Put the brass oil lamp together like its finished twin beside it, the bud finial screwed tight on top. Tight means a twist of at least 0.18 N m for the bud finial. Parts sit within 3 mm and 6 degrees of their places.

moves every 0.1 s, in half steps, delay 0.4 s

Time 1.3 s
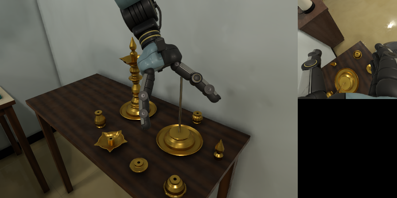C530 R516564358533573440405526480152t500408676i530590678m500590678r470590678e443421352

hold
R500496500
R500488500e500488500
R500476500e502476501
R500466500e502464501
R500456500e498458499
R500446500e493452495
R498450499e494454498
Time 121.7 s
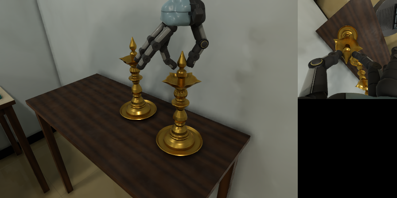C530 R522547395500600500402500482026t500473676i530625657m500523678r470624657e474395329

R500500500500546500500t500515495i500493506m500482492r500493506
R500500500500582500500t500515495i500493506m500480492r500492506
R499498502500596500500i500492506r500492506
R500498500502600501500i500492506r500492506
R500498500502602501500i500492506r500492505
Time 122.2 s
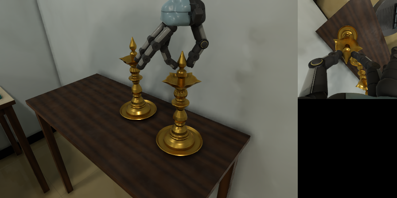C530 R522547395500600500401500489023t500474676i530623658m500520678r470622659e473395331

R500498500500602500500i500492505r500492505
R500498500500602500500i500492505r500492505
R500498500500604500500i500492505r500492505
R500498500500604500500i500492505r500492504
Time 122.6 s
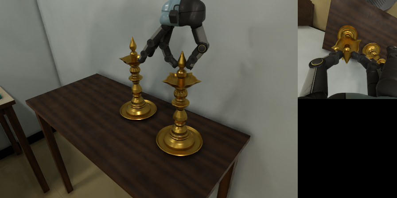C530 R522547395500600500419500558021t500475676i530614666m500520678r470613666e468392340

R500498500500604500500i500492504r500492504
R500498500500604500500r500492504
R500498500500602500500
R501498498500602500500i500496501
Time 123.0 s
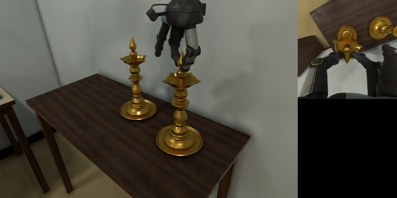C530 R522547395500600500483500599021t500476676i530604672m500520678r470604672e462390350

R501498498500604500500
R501498498500604500500
R499498497500604500500
R499498497500604500500
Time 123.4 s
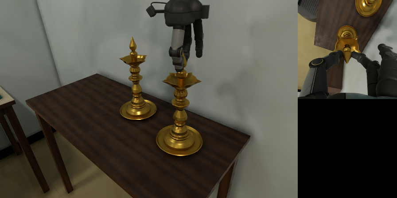C530 R522547396500600500558500582021t500476676i530597675m500520678r470595676e457389359

R499498497498602499500
R499498497498602499500
R499498497500604500500
R499498497500604500500
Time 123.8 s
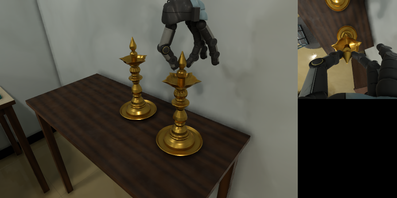C530 R522547396500600500597500526021t500476676i530594676m500520678r470594676e453389366

R497498497500602500500
R497498497501600498500e469514550
R497498497500598500500
R497498497500598500500
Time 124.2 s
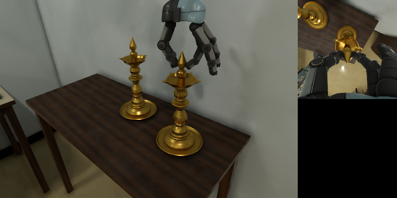C530 R522547395500600500587500450021t500476676i530594676m500520678r470594676e448391376

R496498499500598500500
R496498499500598500500
R496498499500598500500
R496498499500596500500
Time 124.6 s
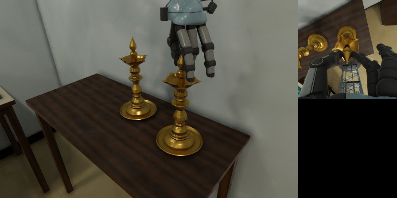C530 R522547395500600500519500402021t500476676i530594676m500520678r470594676e441395389

R496498499500596500500
R496498500500594500500
R496498500500590500500
R497498501500584500500
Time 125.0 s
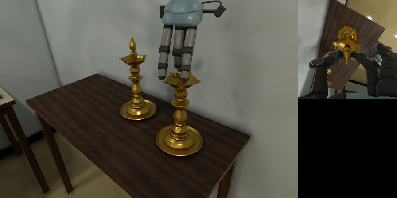C530 R522547395500600500447500415021t500475676i530594676m500520678r470594676e436401398

R497498501500574500500
R497498503500568500500e478528534
R497498503500554500500e475538542
R497498501500528500500
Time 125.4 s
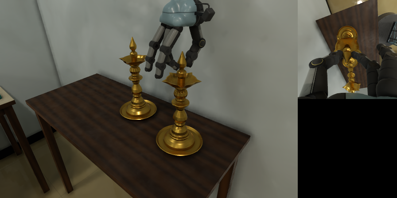C530 R522547395500600500405500469021t500475676i530594676m500520678r470594676e431407407

R497498501
R497498501500500500500
hold
hold
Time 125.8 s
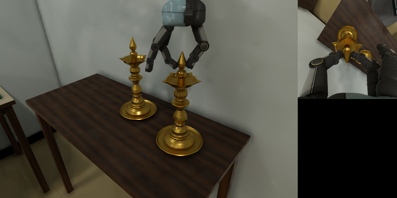C530 R522547396500600500401500511021t500475676i530594676m500520678r470594676e428412413

R500498500t500508497m500488495
R501500498500496500500t500501500m500498500
R500500500500484500500t500499500m500501500
R500500500500470500500
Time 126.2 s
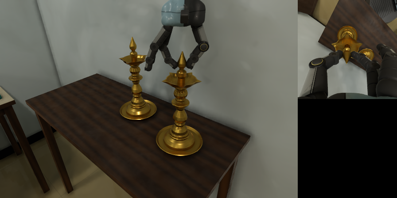C530 R522547396500600500401500516021t500475676i530594676m500520678r470594676e427413414

R501500498500444500500t500499500m500501500
R499500497500422500500
R499500497500412500500t500496500i500504498m500505500r500504498e514472469
R499500497500408500500t500494500i500516492m500506500r500515492
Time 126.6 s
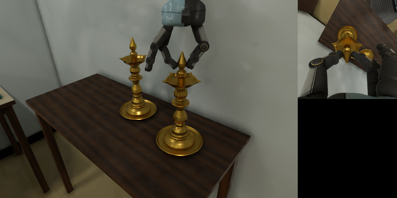C530 R522547396500600500400500508025t500473676i530594676m500521678r470594676e428412412

R498500499498406499500i500520489r500517491
R501498498498406499500t500498500i500517490r500516490
R501498498499408502500t500501500i500516489r500515489
R502500501499406502500r500513490
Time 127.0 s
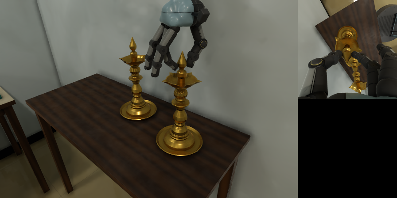C530 R522548395500600500412500452029t500471676i530596675m500524678r470596676e432406405

R502500501500404500500i500508493r500509493
R500500500500404500500i500503497r500505496
R500498500500404500500i500502498r500503498
R502500501499402502500r500503498
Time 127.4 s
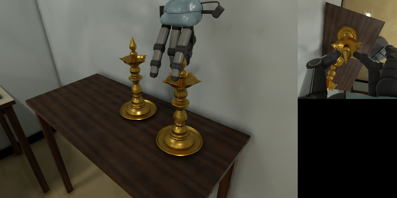C530 R522547395500600499465499406036t500468676i530619662m500528678r470616664e437399396

R502498501499400502500i500501499e524484460
R500500500500398500500
R500500500500398500500
R500498500499400502500
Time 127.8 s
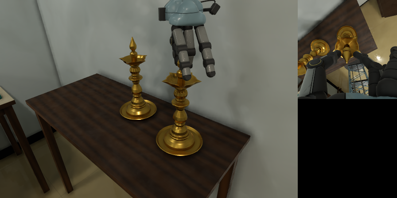C530 R522548395500600500537499407035t500469676i530624657m500528678r470624657e442395387

R500498500499400502500
R500500500500398500500
R500500500500398500500
R500500500499398502500
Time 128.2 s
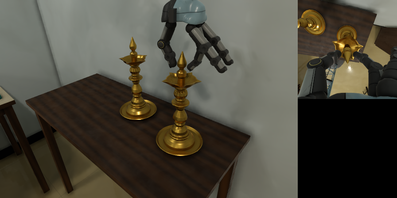C530 R522548395500600499592500460035t500469676i530624657m500528678r470625657e448392378

R500500500499398502500
R498500499500396500500
R498500499500394500500
R498500499499394502500e523500458
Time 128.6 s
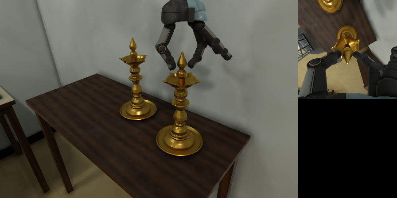C530 R522547395500600499594500535035t500469676i530624657m500528678r470625657e453390368

R500500500499394502500
R500500500500394500500
R499498497500396500500
R499500497499398502500
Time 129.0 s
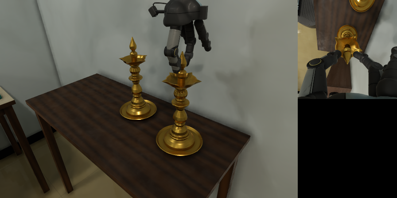C530 R522548395501600499540500592035t500469676i530624657m500528678r470625657e458389358

R500500500499398502500
R500502500500400500500
R499500497500400500500
R499500497500398500500
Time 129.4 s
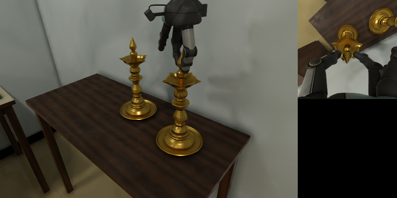C530 R522547395500600499462501593035t500469676i530624657m500528678r470625657e464390348

R500500500499398502500e523514458
R500502500499402502500
R500500500500434500500
R500498500502474501500
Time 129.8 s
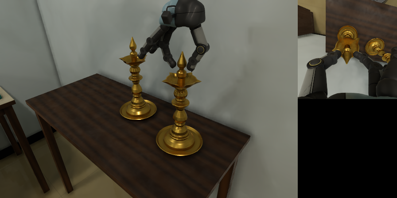C530 R522547395500600499408501540035t500469676i530624657m500528678r470625657e469392338

R500500500
R500502500500502500500
hold
Rt500502500m500498500
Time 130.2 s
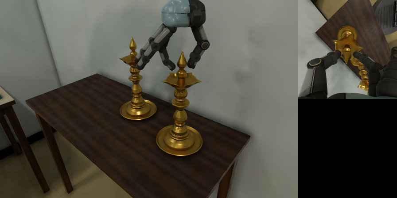C530 R522547395500600499402500482035t500469676i530624657m500528678r470625657e473395332

R500498500t500505500m500495500
R500498500t500506500m500494500
Rt500506500m500494500
Rt500506500m500494500
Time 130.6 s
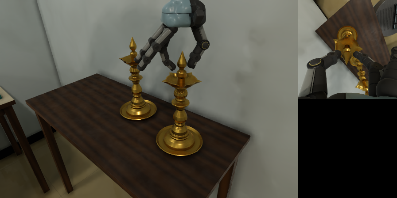C530 R522548395500600500402500482035t500469676i530624657m500528678r470625657e473395332

Rt500501500m500494500
Rt500503499m500497499
Rt500508497i500496503m500489496r500497502
R500500500500502500500t500514495i500493506m500483493r500493506
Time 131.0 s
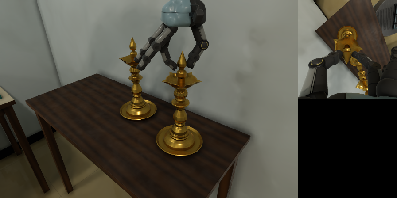C530 R522547395500600500402500482025t500474677i530624657m500522678r470625657e472395332

R499500502500534500500t500516494i500492506m500480491r500493506
R499498502500574500500i500492506m500479491r500492506
R499498502500594500500i500492506r500492506
R499498502500598500500i500492505m500480492r500492506
R499498502500600500500i500492505r500492505
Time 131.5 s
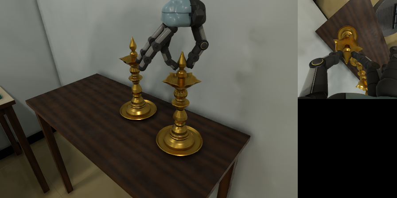C530 R522547395500600500401500486021t500475676i530620660m500520678r470621660e473395332

R499498502501602498500i500492505r500492505
R500498500501604498500i500493504r500492505
R500498500500604500500i500493504r500492505
R502498501500604500500i500493504r500492504
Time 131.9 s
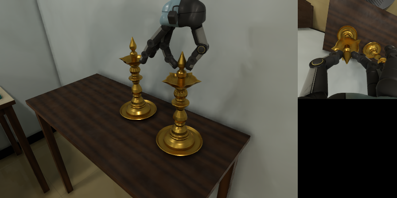C530 R522548395499600500415500553021t500476676i530611667m500520678r470612667e468392340

R500498500500602500500
R500498500500602500500i500494503
R501498498500604500500i500495503r500496502
R501496498500604500500
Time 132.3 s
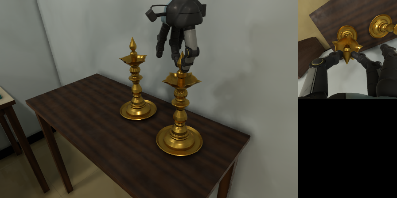C530 R522548395500600500478500597021t500476676i530602672m500520678r470602673e463390350

R501498498500604500500
R501498498500604500500
R501496498498604499500e470504553
R501498498498602499500
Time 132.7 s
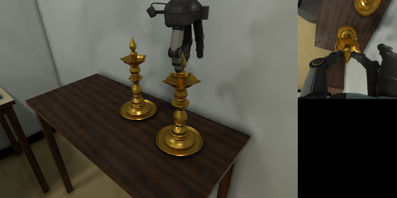C530 R522548396500600500561500579021t500476676i530596676m500520678r470596676e456389361

R499498497500602500500
R500496496501604498500
R500498496500604500500
R497498497500604500500
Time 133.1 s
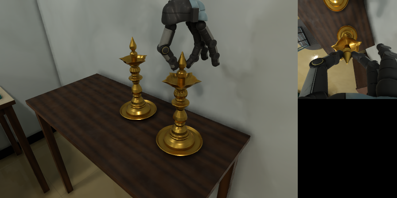C530 R522548396500600500598500522021t500476676i530595676m500520678r470595677e452390369

R497498497500602500500
R497498497500600500500
R497498497500598500500e469520550
R497498497500598500500
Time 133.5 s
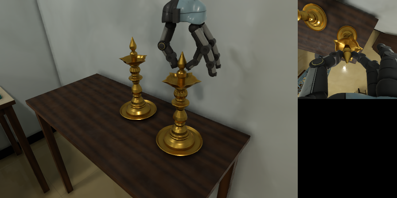C530 R522548396500600500579500439021t500476676i530595677m500520678r470595677e446393381

R495498496500598500500
R497498497500598500500
R494498498500596500500
R496498499500594500500
